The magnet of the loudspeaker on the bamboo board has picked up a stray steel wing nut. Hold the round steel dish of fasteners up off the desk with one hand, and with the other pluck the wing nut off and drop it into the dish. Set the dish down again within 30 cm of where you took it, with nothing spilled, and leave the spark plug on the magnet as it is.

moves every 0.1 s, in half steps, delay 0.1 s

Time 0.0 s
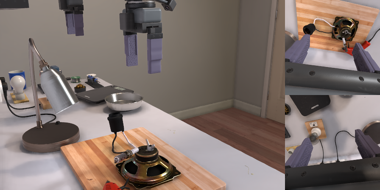C517 R438520519500600500548500412094e513473570 L499532414500600500548500412094e574474464

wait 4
Re502498491
hold
Re498496490
hold
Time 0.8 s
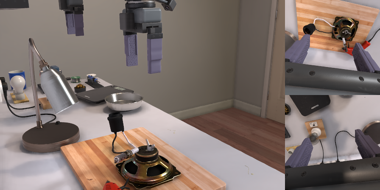C517 R438520519500600500548500413094e513472568 L499532414500600500548500412094e574474464

R502504502500500500460 L502504498498500502464
R511510506498500498460e507502496 L505510493497500505500
R523524512495500497460e523510502 L512524487496500509500
R537538519493500495500e541520512 L518538478491500516500
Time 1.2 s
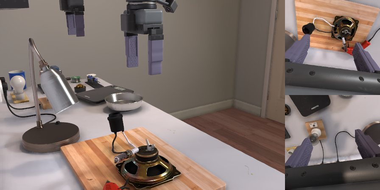C517 R440521520500600499548499412094e515473568 L499534413497600498548500412094e576475465

R551552529491500494500e557524517 L525548472488502521500
R560560533489500494460e565524519 L525548472486502523500
R562564532487500495460 L520540476490500520500
R562564534486500493473 L515526483493500514500
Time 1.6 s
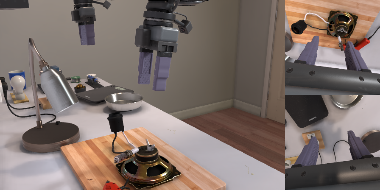C517 R451533526505599491548490413050e529479572 L504544407482598490548500412058e583479471

R560566533488500492500 L506512491495500507500
R557570529488500492500 L502506498
R552576524486500493500 L500502500
R542582518486500493500e516504519
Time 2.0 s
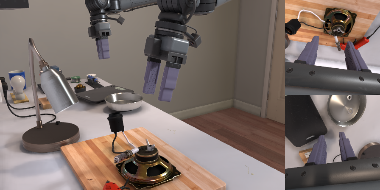C517 R465549533511598481547478415031e540481575 L505546405477597488548500412058e584479472

R531580512489500494500e496504521
R518574507489500494500e483502518
R513560502491500496500
R504538499493500497500
